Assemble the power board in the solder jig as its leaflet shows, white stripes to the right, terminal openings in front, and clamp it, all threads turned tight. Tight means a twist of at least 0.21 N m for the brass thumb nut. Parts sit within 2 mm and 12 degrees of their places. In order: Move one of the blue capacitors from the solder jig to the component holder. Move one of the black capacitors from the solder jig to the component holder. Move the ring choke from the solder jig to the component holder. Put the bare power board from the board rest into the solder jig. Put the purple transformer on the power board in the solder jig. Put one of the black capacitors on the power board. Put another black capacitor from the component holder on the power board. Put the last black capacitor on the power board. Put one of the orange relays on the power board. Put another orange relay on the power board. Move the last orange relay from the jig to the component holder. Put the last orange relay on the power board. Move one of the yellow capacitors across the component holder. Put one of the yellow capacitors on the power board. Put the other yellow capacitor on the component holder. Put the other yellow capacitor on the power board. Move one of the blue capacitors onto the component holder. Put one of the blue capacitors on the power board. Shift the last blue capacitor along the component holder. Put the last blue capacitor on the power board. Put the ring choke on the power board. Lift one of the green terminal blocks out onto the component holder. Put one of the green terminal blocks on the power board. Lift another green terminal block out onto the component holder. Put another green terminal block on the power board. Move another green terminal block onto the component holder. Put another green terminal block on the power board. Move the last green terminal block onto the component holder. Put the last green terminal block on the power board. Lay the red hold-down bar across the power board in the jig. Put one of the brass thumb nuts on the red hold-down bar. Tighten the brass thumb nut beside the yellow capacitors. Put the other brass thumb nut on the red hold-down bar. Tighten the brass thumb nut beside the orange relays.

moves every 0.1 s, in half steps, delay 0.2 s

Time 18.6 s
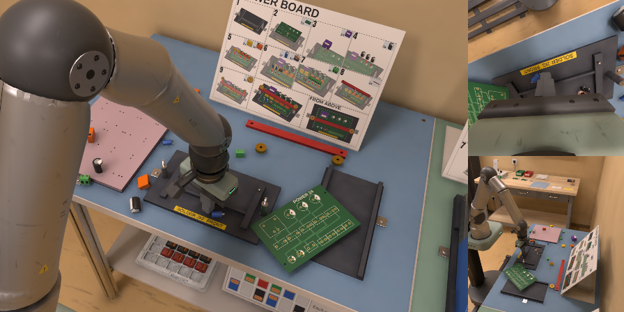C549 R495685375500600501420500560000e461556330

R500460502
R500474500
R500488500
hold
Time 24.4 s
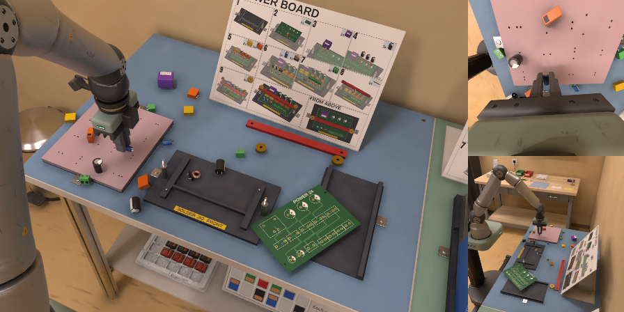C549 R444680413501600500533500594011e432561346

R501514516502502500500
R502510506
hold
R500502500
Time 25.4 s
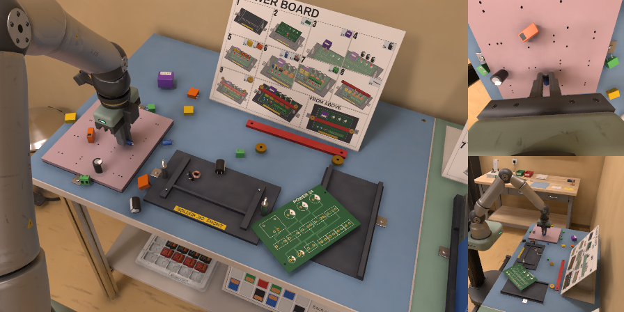C549 R442684421500600502537499593011e432566353

R502508502
R502506502498500502500
R500502500
hold
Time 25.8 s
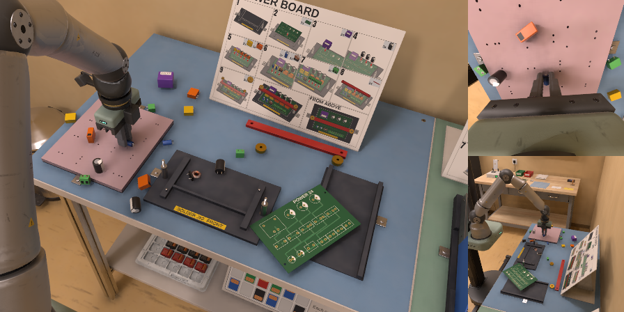C549 R443686421500600500537500593011e432567354

R500502500500500500510
hold
hold
hold
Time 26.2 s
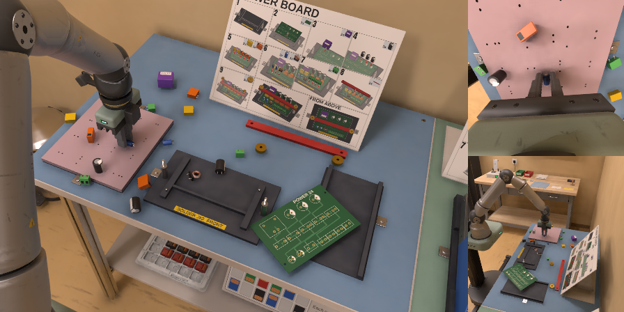C549 R443686421499600500537500593021e432567354

hold
hold
R500494500
R500488500500502500500
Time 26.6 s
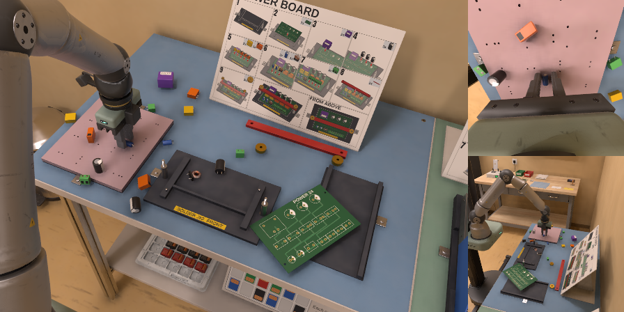C549 R443686421499600500537500593021e432567354

R504478498498508500500
R512472497494514502500
R533470492488524503500
R555472488482536503500
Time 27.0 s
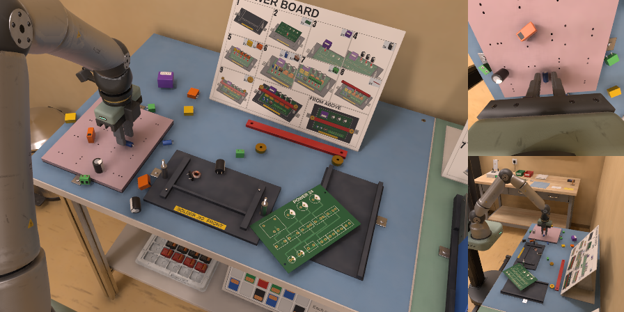C549 R443682421499600499541501591021e432566353

R580476482478546500500
R600480475474552500514
R614486470470554498500
R621492469468556494500
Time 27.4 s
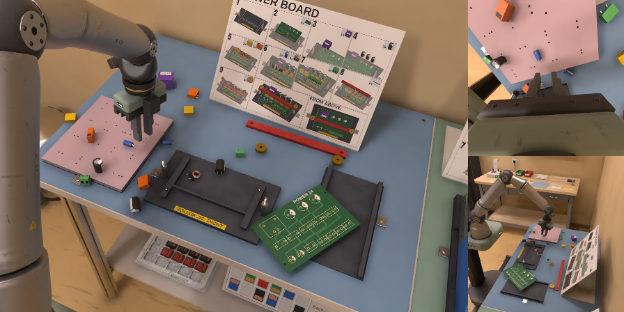C549 R461676417494598483570516570026e438568356

R622496471469556492500
R618502471469554490500
R600506473471548488500
R578510480475540488500
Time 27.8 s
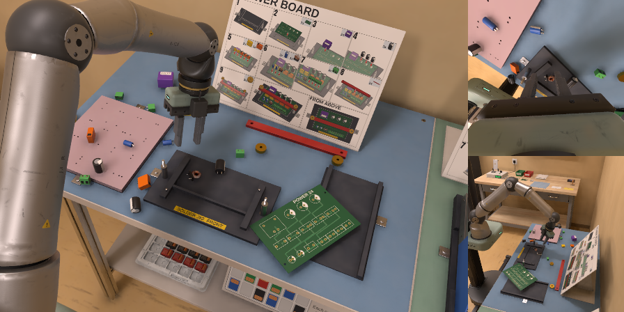C549 R487675410488592463593524529035e448579365

R555512486479532488500
R539514491483526489500
R518514495488516493500
R506512498494506498500
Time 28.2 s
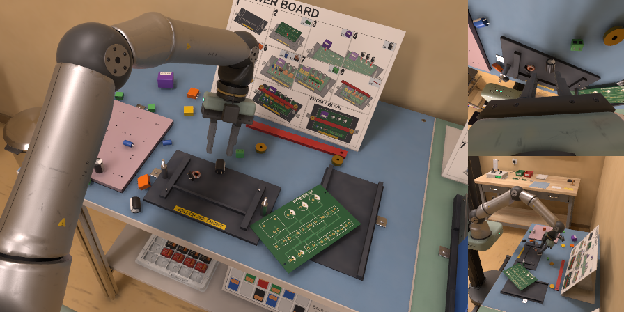C549 R501677406484586452598518500035e456590372

hold
R500502500
hold
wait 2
R498508500502500506500
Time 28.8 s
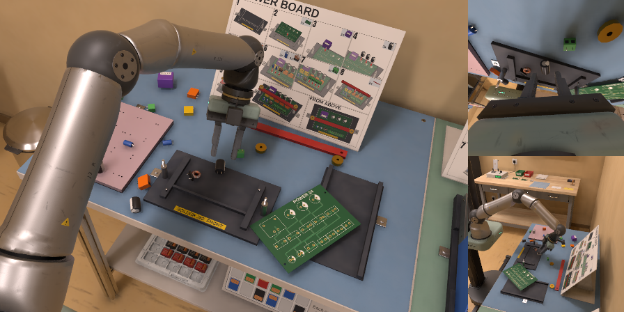C549 R502679406484585450599517497035e456592373

R496516500501500512500
R496526500501500510500
R494530500502500506500
R494524500
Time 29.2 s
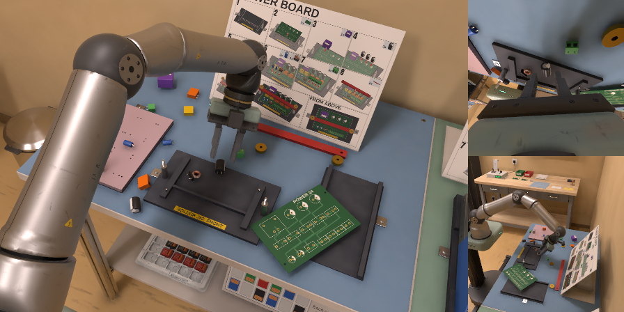C549 R501681406479584451597522497035e458594373

R498514500
R498506500
hold
hold
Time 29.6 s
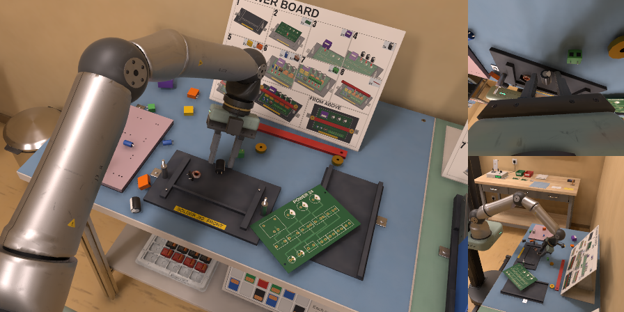C549 R500686406478584451597524497035e459596374

R500500500500500500465
hold
hold
hold
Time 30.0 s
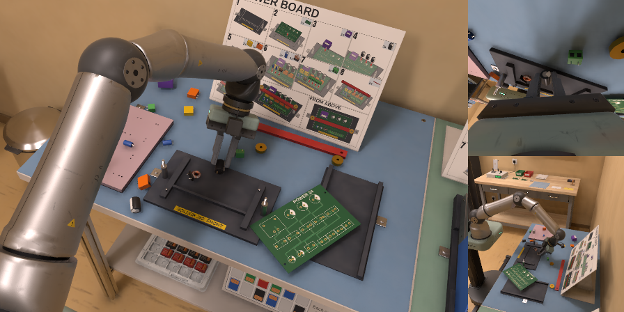C549 R500686406478584451597524497021e459596374

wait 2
R502494500
R500488500
R498478502504498504500
R492472503509494511500
R479468509520484526500
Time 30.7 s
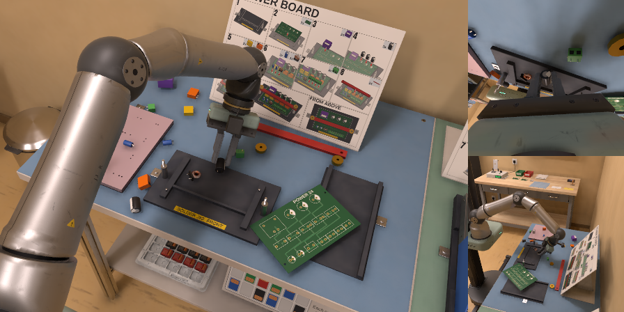C549 R500683406477585452597525498021e459594373

R461466515533476539500
R444472522543470545500
R432478527551468546500
R426484531555468544500
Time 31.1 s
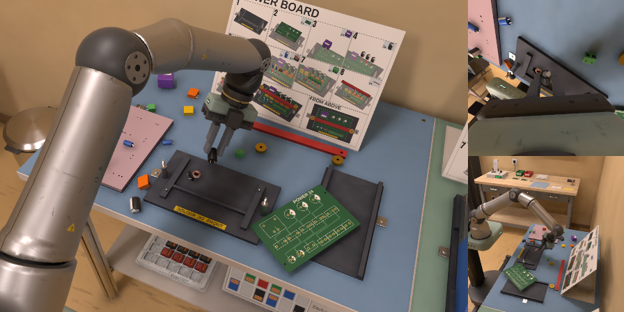C549 R492677409462586467586547523021e463586367

R422488530557468542500
R419494532559470540500
R419496532562472537500
R422500530564474535500
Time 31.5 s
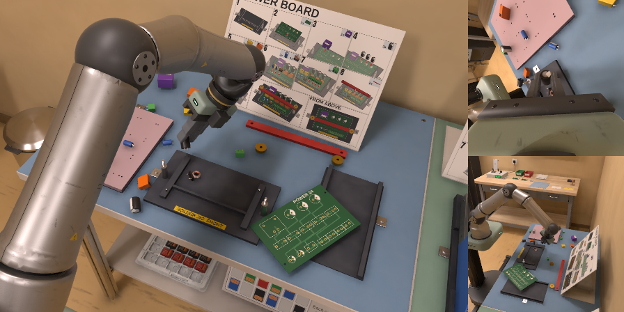C549 R475674416440580491558551563021e467578359

R426504529566474531500
R434510527566478527500
R444514524562482525500
R465520515547488517500
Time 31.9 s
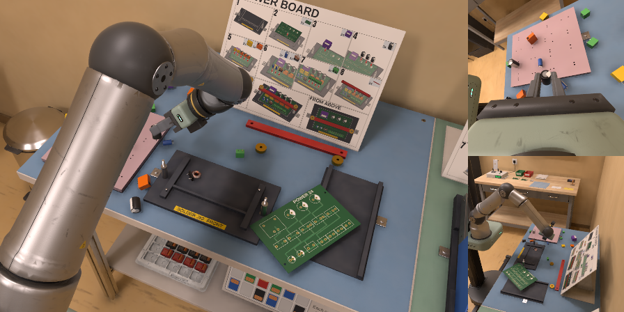C549 R458675423423562513534523591021e473578355

R483526507529494510500
R494522502516496505500
R500516500
hold
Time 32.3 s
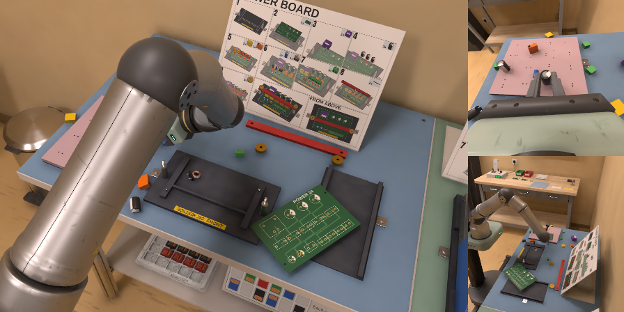C549 R453679425416550522526501597021e480583355

hold
hold
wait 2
R500502500500502502500
R502504500500504502500
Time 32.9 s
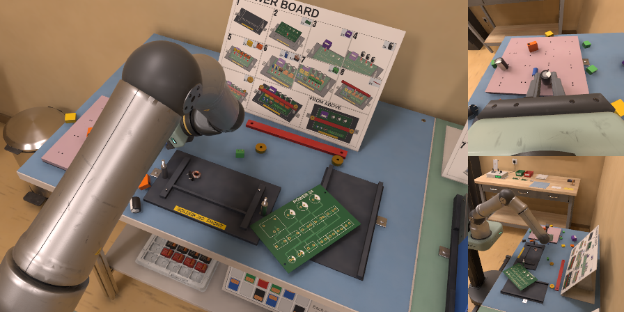C549 R453680425416550522526501597021e480583355

R502506500
R500504500
R498504500
R500504500
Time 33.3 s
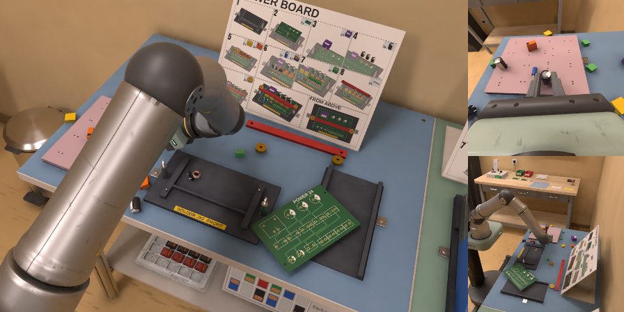C549 R454681425416550523528501596021e481584355

hold
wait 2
R500502500
R500504500
R500504500
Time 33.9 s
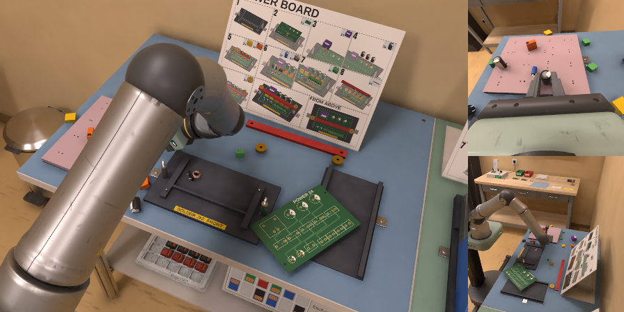C549 R454682425416550523528501596021e481584356

R500504500
hold
R500502500500500500510
hold
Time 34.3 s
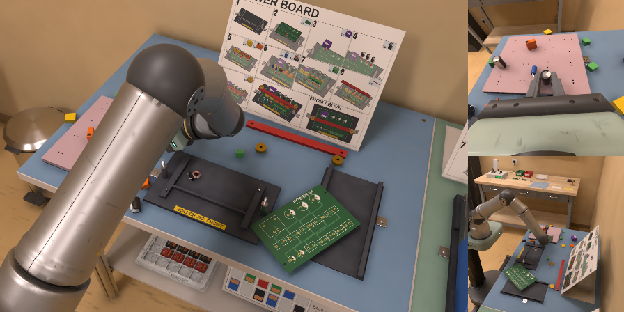C549 R454682425416550523528501596021e481585356

hold
hold
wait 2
R500496500
R500488500
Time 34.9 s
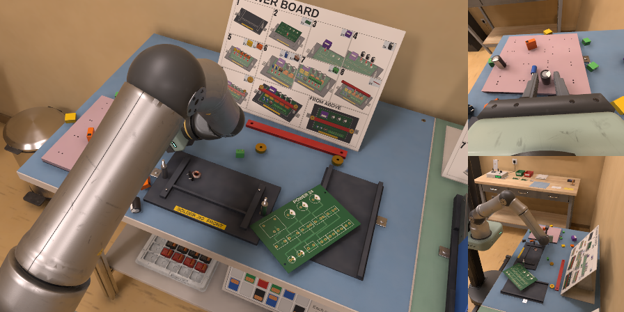C549 R454682425416550523528501596031e481585356

R500478500
R502470498500498500500
R515470487500486496500
R532474474499474492500
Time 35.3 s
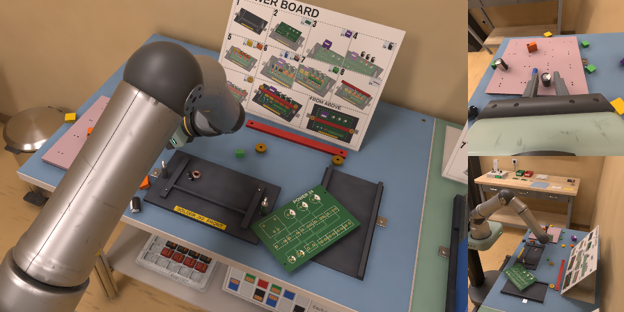C549 R454678425416550523527501596031e480582354

R549480461499464492500
R564488449501458492505
R583498436500452496500
R589502428498448500500
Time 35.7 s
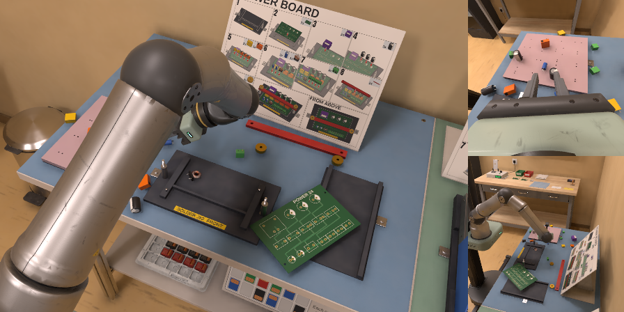C549 R462674418416554505506500600031e480582354

R583510434498452504500
R566514445498458506500
R547518461497466508500
R530520476497476508500
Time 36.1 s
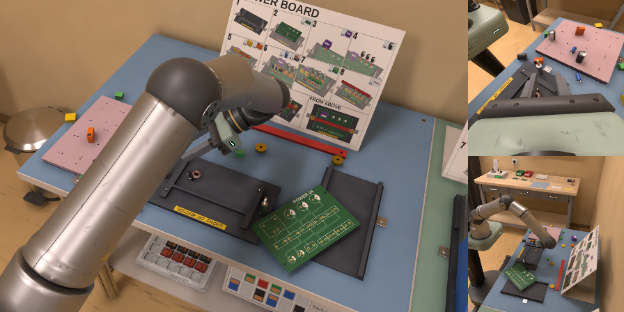C549 R480675403420554475470501596036e487589356

R515518489500486506500
R504514496500494502500
hold
hold
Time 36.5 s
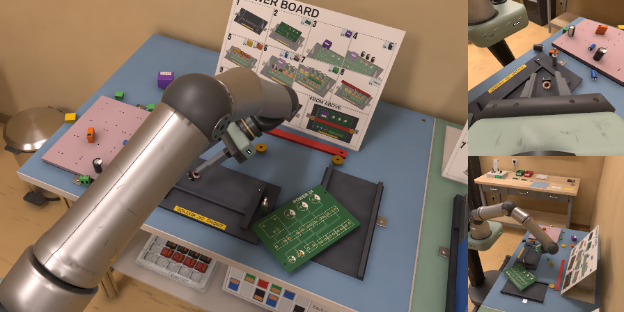C549 R486678399422550462456500590036e491598359

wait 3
R500508498
R500518498500498500500
R500528500
R500530500
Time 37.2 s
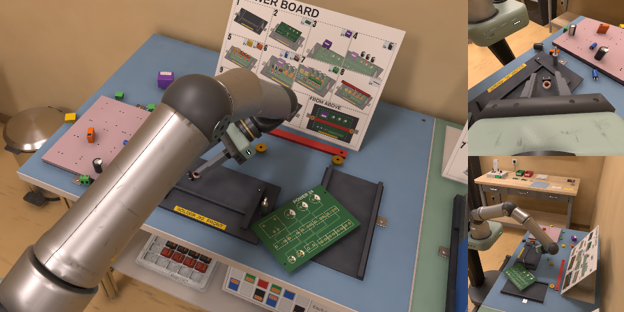C549 R486679399422550462456500590036e491599359

R500524500
R500514500
hold
hold
